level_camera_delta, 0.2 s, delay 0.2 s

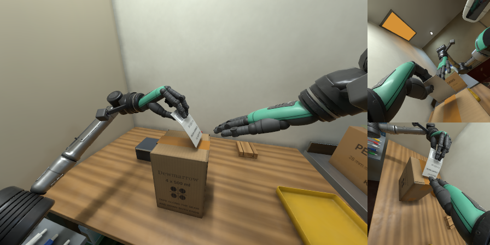R 158 179 227, -4 100 4, -65 -6 76, 29, tips 56 104 74, 27 143 97, 5 153 102, -17 144 97, -40 122 85. L -2 118 328, 83 53 -19, -50 85 19, 0, tips 15 -38 123, 24 -50 124, 6 -51 124, -10 -43 56, -22 -42 51. Base. Head 1 13. Camera 437, 0 40 92, 100 0 0

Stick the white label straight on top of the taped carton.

R500500500500500500501t500500500i500499501m500500500r500499501l500500500 L497525502503501500502t500497502i500491503m499492504r499500500l501500500 B500500500
